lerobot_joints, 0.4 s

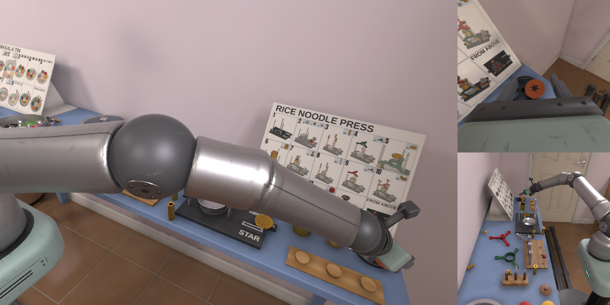R joints 77 71 24 54 30 10 -60, 445 -763 59, 58 -57 -58, -71 -71 -1, 69. Torso joints 517. Base. Camera -41 -518 490, 80 31 -51, 41 -91 9
{"j1.pos": 76.7, "j2.pos": 70.9, "j3.pos": 23.6, "j4.pos": 53.5, "j5.pos": 29.5, "j6.pos": 9.9, "j7.pos": -60.4, "grip.pos": 63, "t1.pos": 517.2, "forward.pos": 0.0, "left.pos": 0.0, "turn_left.pos": 0.0}

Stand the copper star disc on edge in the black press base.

{"j1.pos": 76.6, "j2.pos": 72.1, "j3.pos": 23.9, "j4.pos": 52.5, "j5.pos": 29.3, "j6.pos": 9.8, "j7.pos": -60.7, "grip.pos": 63, "t1.pos": 517.1, "forward.pos": 0.0, "left.pos": 0.0, "turn_left.pos": 0.0}
